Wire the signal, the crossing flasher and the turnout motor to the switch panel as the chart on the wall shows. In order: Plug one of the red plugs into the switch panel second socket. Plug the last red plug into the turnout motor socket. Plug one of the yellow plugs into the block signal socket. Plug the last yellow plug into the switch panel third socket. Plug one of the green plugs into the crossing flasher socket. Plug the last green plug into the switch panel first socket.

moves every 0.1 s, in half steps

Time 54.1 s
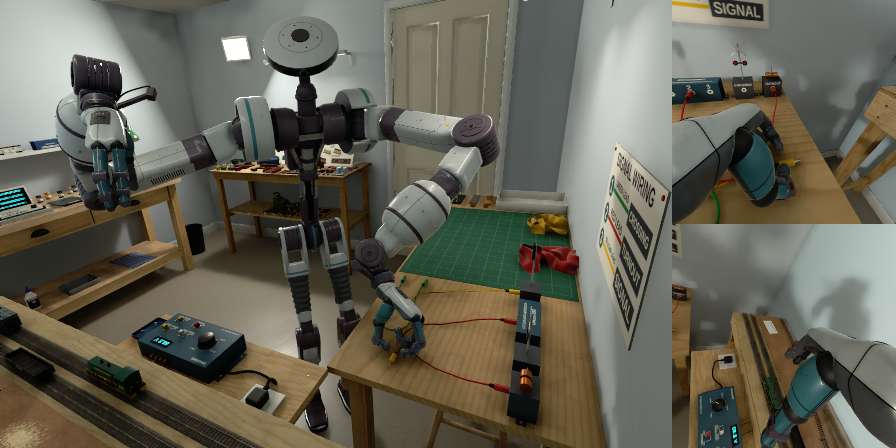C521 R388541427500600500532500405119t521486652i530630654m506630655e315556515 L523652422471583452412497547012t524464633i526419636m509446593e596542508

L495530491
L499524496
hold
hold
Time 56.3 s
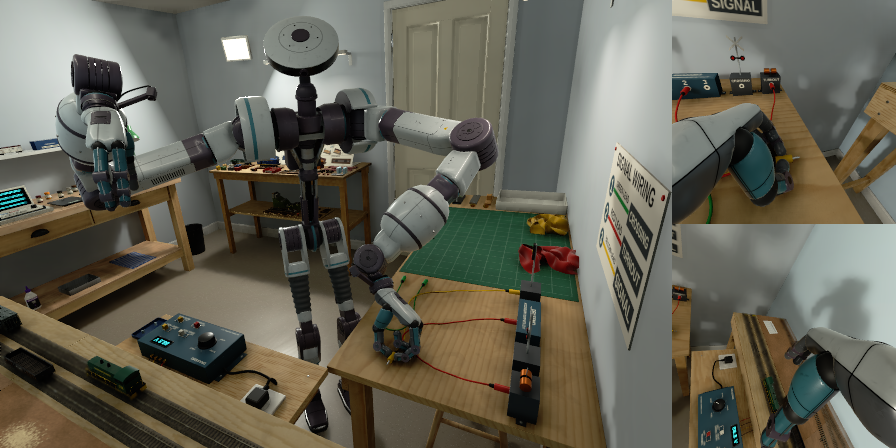C521 R389541427500600500532500405119t521486652i530630654m506630655e315556515 L521653422471583451412497547000t524458633i528431635m509446587e594544507

L457466523m500500496
L455458527502494499500t501495498m500500496
L477442522500488497500m500500496
L506438513500478497500t501494497i501506497m500500497e495468494
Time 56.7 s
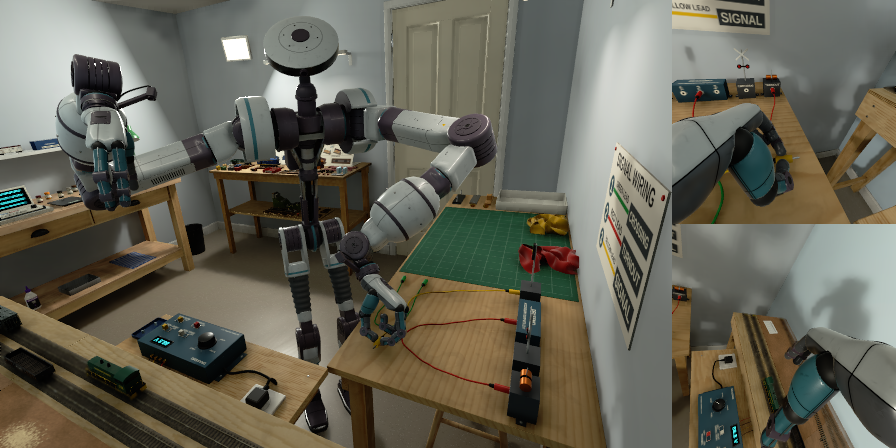C521 R388541427500600500532500405119t521486652i530630654m506630655e315556515 L514644427474583450410498544000t524458633i528431635m509446582e592541505

L533452511500468497500t501493497i501507496m500499497e497478497
L547470510499462496500t501492496i501508495e499494498
L557488512499460496500t501490496i502509495m500498498e500508500
L559498511499460496500t501489495i502510494
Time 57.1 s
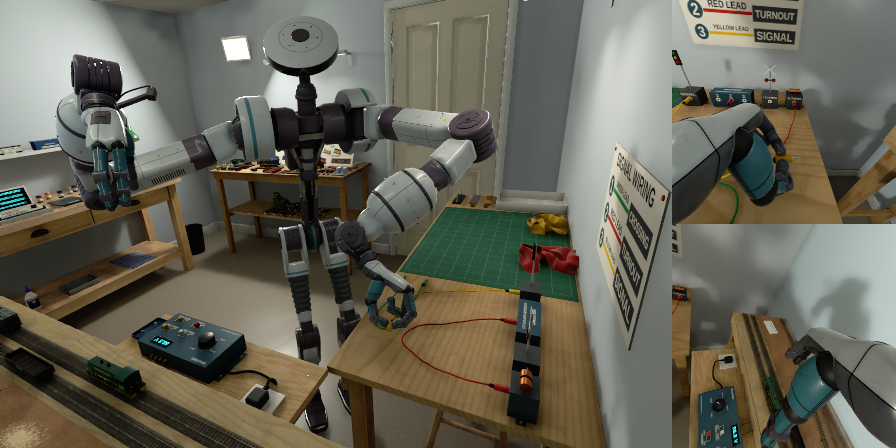C521 R389541427500600500532500405119t521486652i530630654m506630655e315556515 L524637429488583445402500521000t524457633i527431635m509445579e592538505

L560502512500460494500
L560504512500460494500
L560506512500460494500
L562506511500460494500
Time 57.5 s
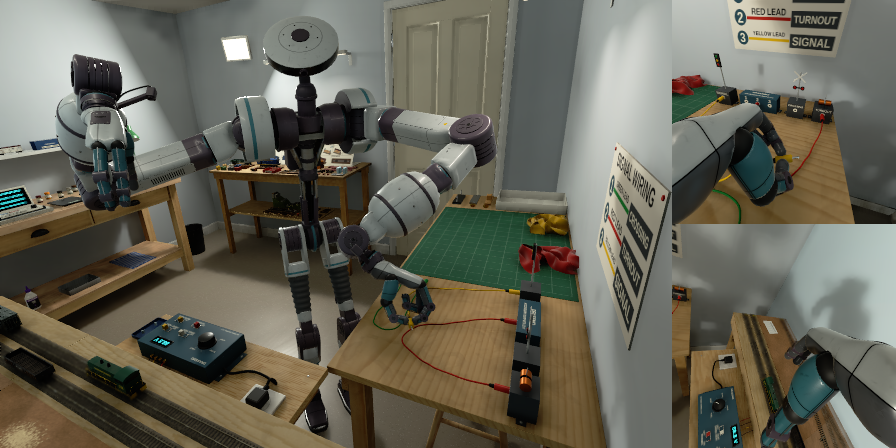C521 R388541427500600500532500405119t521486652i530630654m506630655e315556515 L536637431506583444400503494000t524457633i527431635m509444578e593542505

L562506511500460494500
L562506511503460495500e493504495
L559506511503460495500e486486486
L559502508502460496500e488490489
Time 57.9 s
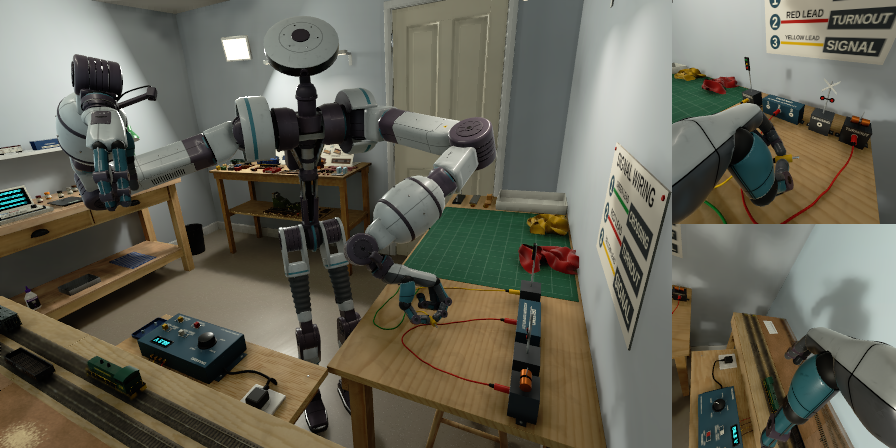C521 R389541427500600500532500405119t521486652i530630654m506630655e315556515 L550638434524583449406506467000t524457633i527431635m509444578e592543505

L559504511502460496500e493502495
L562504511503460495500e491492492
L560504509505460496500e489492491
L562504508505460496500e489492491
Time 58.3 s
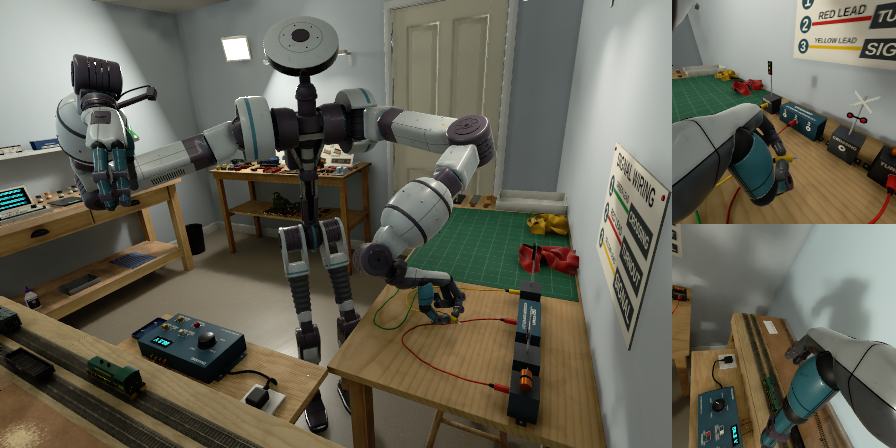C521 R389541427500600500532500405119t521486652i530630654m506630655e315556515 L562639436539583459419509442000t524457633i527431635m509444578e590542504

L562506508505460496500e489490491
L559506505503460497500e489496493
L558512504503460497500
L554524499505462496500
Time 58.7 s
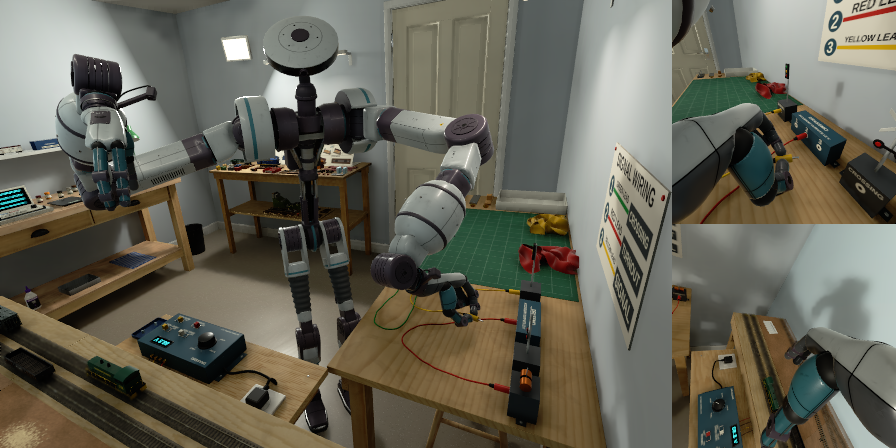C521 R388541427500600500532500405119t521486652i530630654m506630655e315556515 L575641438550583474439512422000t524457633i527431635m509444578e589542503

L548538491506462498500
L541536484504468499500
L537522479502478499500
L528506484499488498500
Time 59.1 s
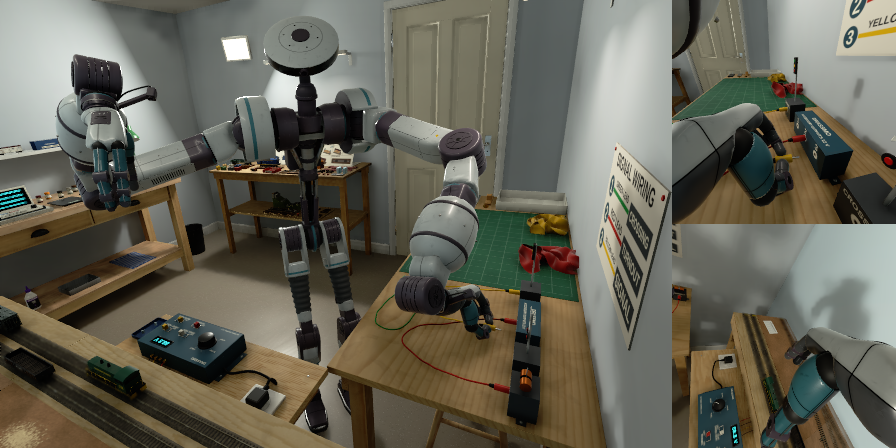C521 R389542427500600500532500405119t521486652i530630654m506630655e315556515 L585647435555583489459516410000t524457633i527431635m509444578e584550501

L515500493
hold
Lt501493497i502507496
Lt501496499i501505498
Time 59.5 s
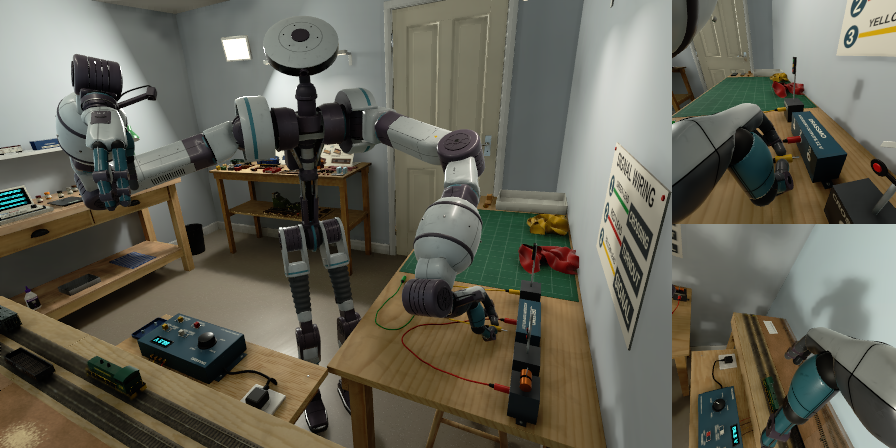C521 R388541427500600500532500405119t521486652i530630654m506630655e315556515 L586647435556582489461515409000t524457633i527431635m509444578e583551501

hold
hold
L507504496500498500500t501495498
L516506491500494500500
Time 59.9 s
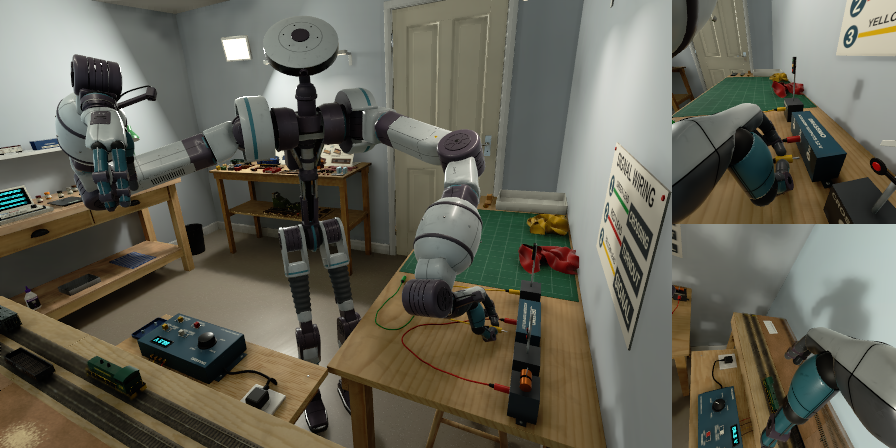C521 R388541427500600500532500405119t521486652i530630654m506630655e315556515 L587647434556582489461515409000t524458633i527431636m509444578e583551500

L516506491
L512500493
L509498492
L509498495
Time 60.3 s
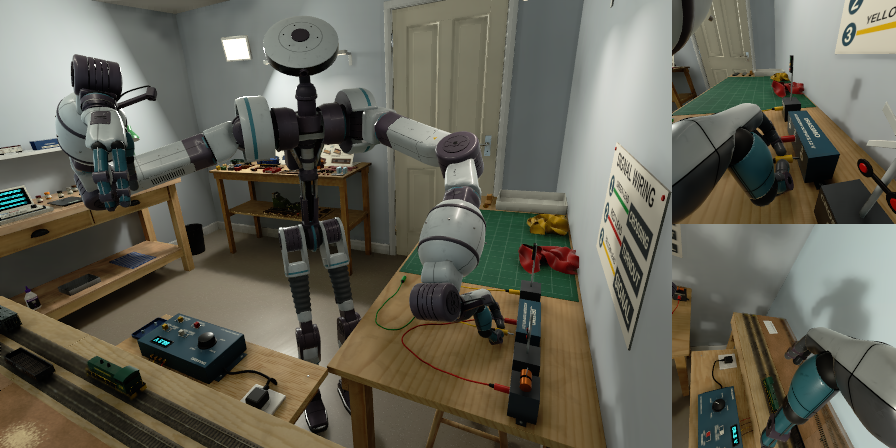C521 R389541427500600500532500405119t521486652i530630654m506630655e315556515 L590648432556582491463515408000t524458633i527431636m509444578e582552500

L507500496
L509500495
L507500496
Li501505497
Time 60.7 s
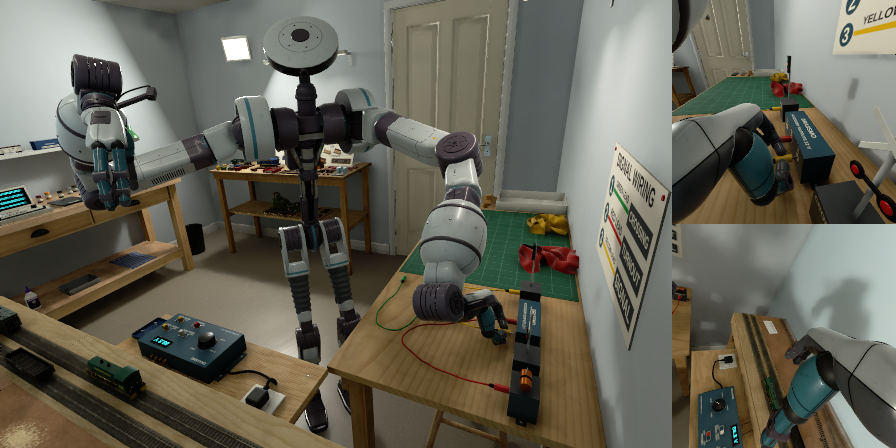C521 R388541427500600500532500405119t521486652i530630654m506630655e315556515 L591648432556582491463515408000t524458633i527431636m509444578e582552500

Lt501494497i501506496
Lt501493497i501507496
Lt501490496i502510495m500500501
L506500498500502500500t502484492i503515491m500501501
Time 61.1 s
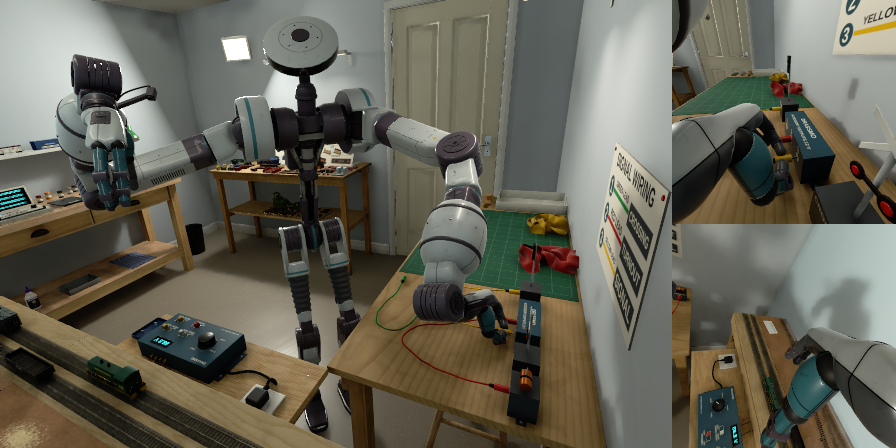C521 R388541427500600500532500405119t521486652i530630654m506630655e315556515 L591648432556582491463515408000t524457633i527431635m509444578e582552500

L509500495500504500500t503481491i504518489
L513500494t503481490i504519488
L515500493
L515500493
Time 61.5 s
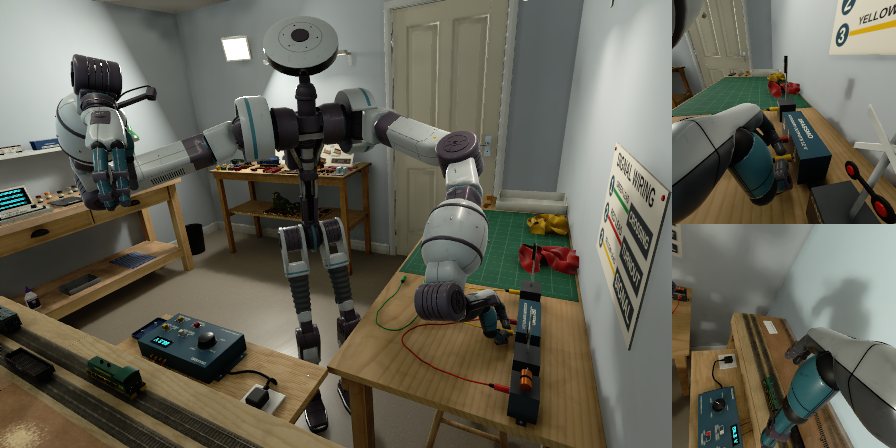C521 R388541427500600500532500405119t521486652i530630654m506630655e315556515 L592648431556582490461515409000t523456633i527431636m509445579e582552500

L515500493i504520488
L516500491
L516500491
L516502491
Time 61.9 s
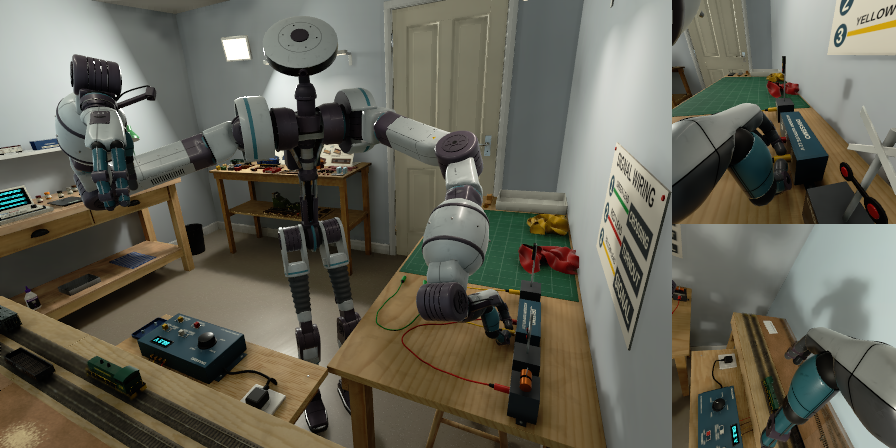C521 R388541427500600500532500405119t521486652i530630654m506630655e315556515 L594648430556582490461515409000t522456632i528431636m509445579e582552500

L513502494
hold
hold
hold
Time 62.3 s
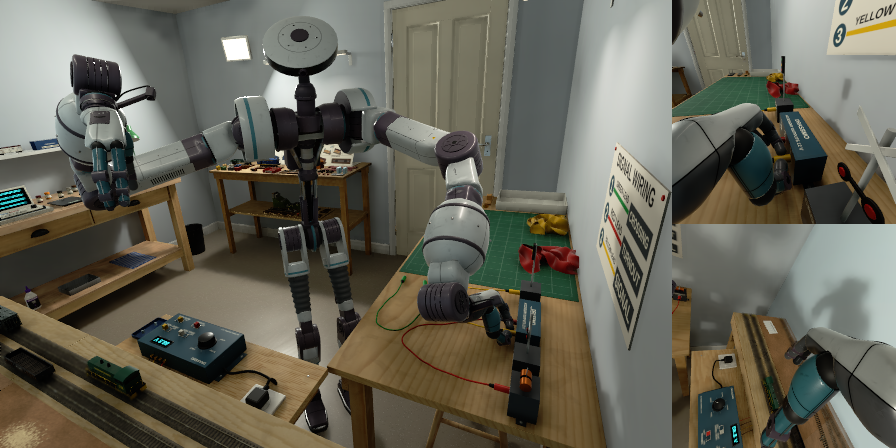C521 R388541427500600500532500405119t521486652i530630654m506630655e315556515 L594648430556582490461515409000t522456632i528431636m509445579e582552500

L506502498
L500502500
L498502501
L495502504
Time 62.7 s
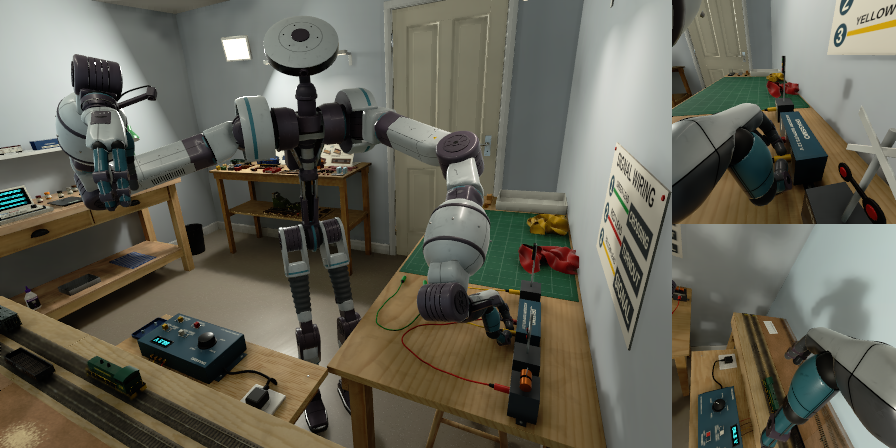C521 R389541427500600500532500405119t521486652i530630654m506630655e315556515 L594648431556582490461515409000t523456633i528431636m509445579e582552500

hold
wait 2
L500500500t502490496i501511494
Lt499500500i500501500
L500500500t500501500i500499500
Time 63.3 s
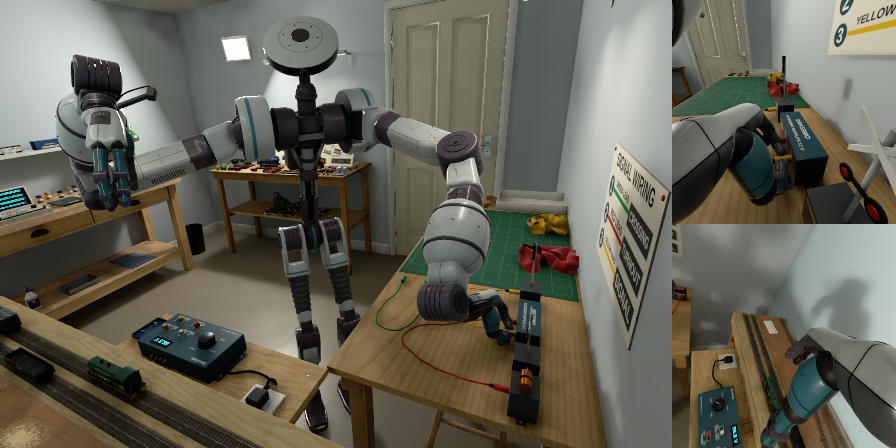C521 R388542427500600500532500405119t521486652i530630654m506630655e315556515 L594648431556582490461515409000t523457633i527431636m509445579e582552500

hold
Lt500501500i500499500
L500498500i500499500
L494482502t501505500i500494500m500500501
L487462506500498500500t501510502i499488499m500501506
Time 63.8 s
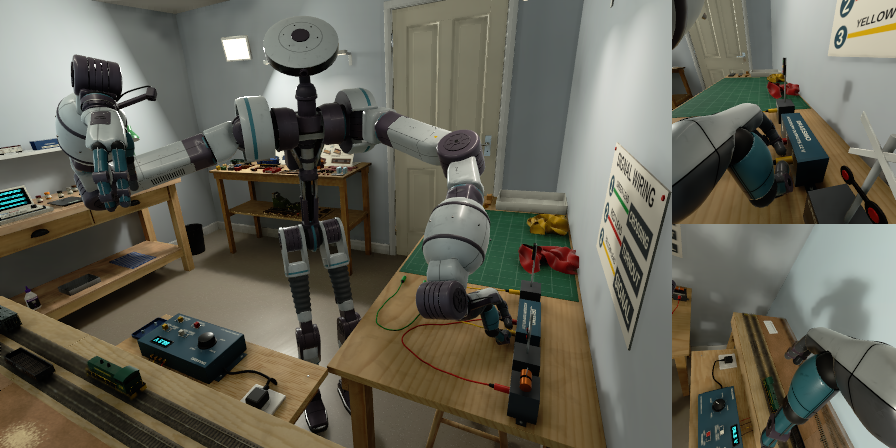C521 R389542427500600500532500405119t521486652i530630654m506630655e315556515 L593646431556582490461515409005t523461633i527427636m509445580e583551500

L477454516498490501500t501509500m500502509e506456495
L471458527498478501500t501504499i499494499m500501509e501458492
L467468533497468503500t500499499m500500507e496468493
L467478535495462504500t500497500m500499505e499478496
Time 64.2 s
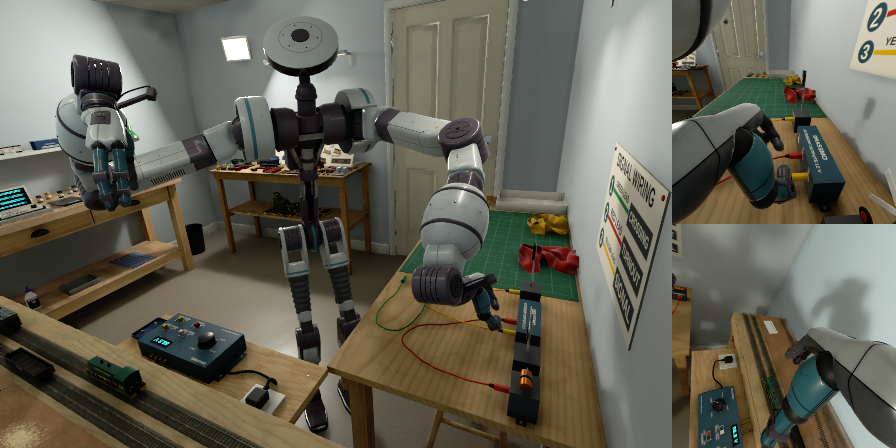C521 R388541427500600500532500405119t521486652i530630654m506630655e315556515 L587638437556583497476512404014t524466633i526418635m509446590e584543500

L468484537493460504500t500498500e507484502
L469492541493462504500e514486507
L474496543490462503500e519482510
L476498543487462503500e528482518
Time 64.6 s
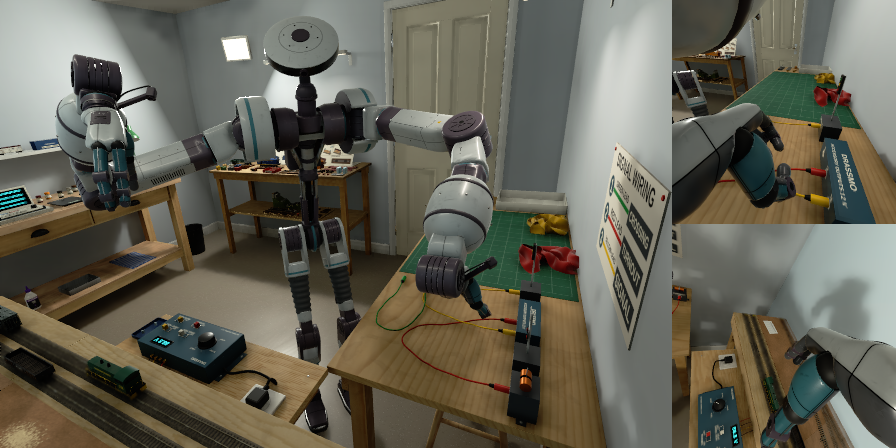C521 R389541427500600500532500405119t521486652i530630654m506630655e315557515 L581636446555584505502505400012t524465633i526418635m509446592e587539501

L475504545485462504500
L476508546484464506500
L479508544481464505500
L482508544481464505500
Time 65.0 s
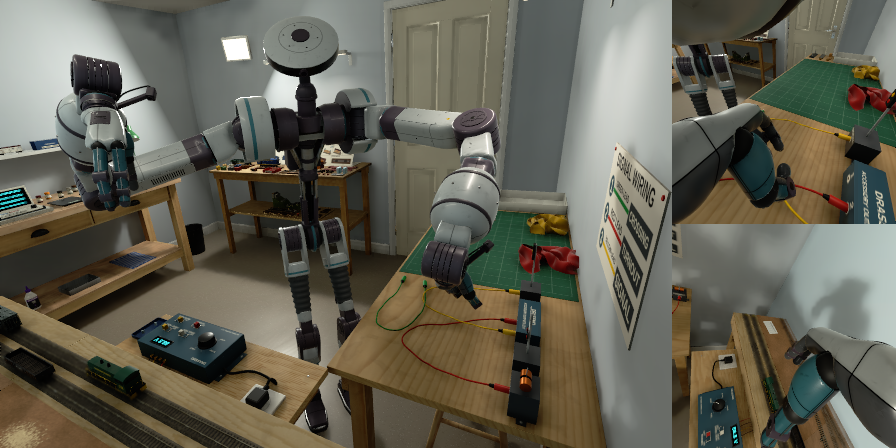C521 R388541427500600500532500405119t521486652i530630654m506630655e315557515 L576637455551586508527493404012t524465633i526418635m509446592e595538507

L480510545481464505500
L480508545482464507500
L479508546482464507500
L480510548484464509500
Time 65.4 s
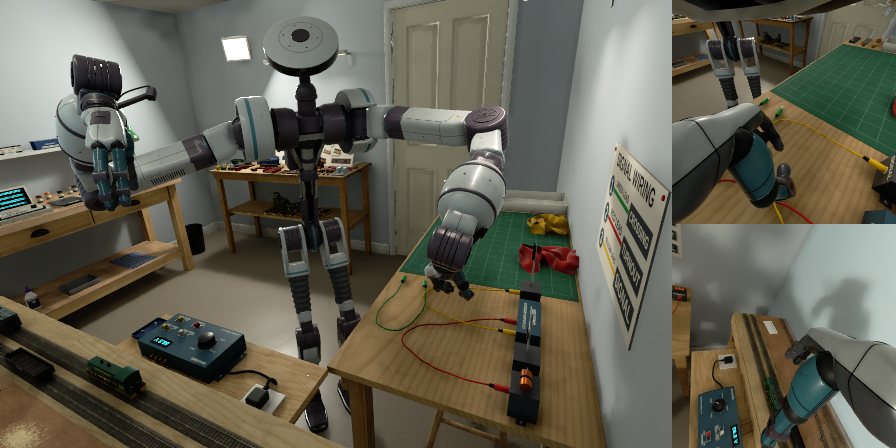C521 R388541427500600500532500405119t521486652i530630654m506630655e315557515 L571639464546588508550482415012t524465633i526418635m509446592e606538517

L480510548485464510500
L480510548488462510500e551518564
L480510548493462511500
L479512549497462513500
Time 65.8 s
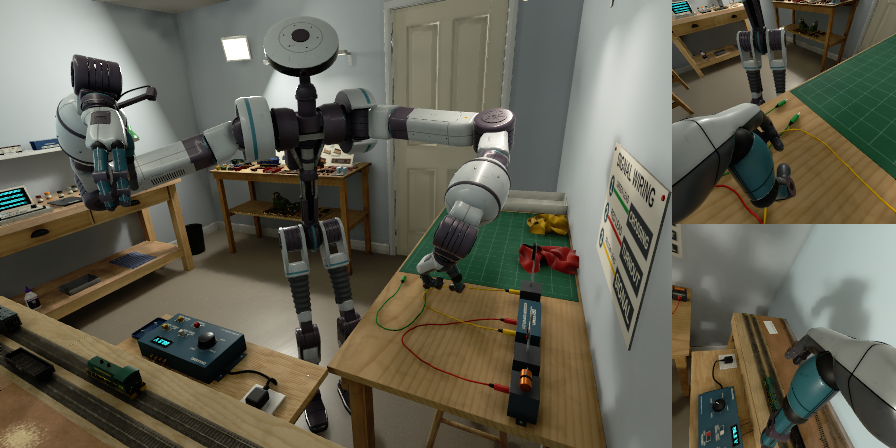C521 R389541427500600500532500405119t521486652i530630654m506630655e315557514 L567641474538592513571481432012t524465633i526418635m509446592e616540528

L479510546500462513500
L479510546505462512500
L480512545511462509500
L481510542515462508500
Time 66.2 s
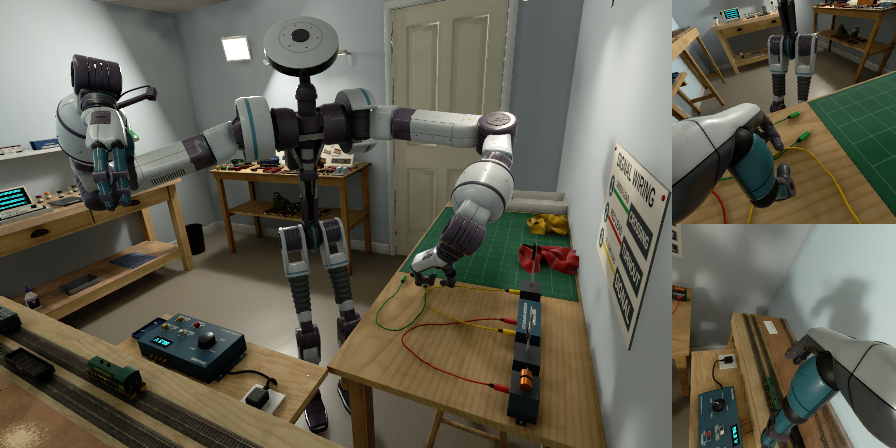C521 R388541427500600500532500405119t521486652i530630654m506630655e315557515 L562642484527593526587488453012t524465633i526418635m509446592e622543538

L482512541516464507500
L482512538518466506500
L484510537518470506500
L483510535517476504500
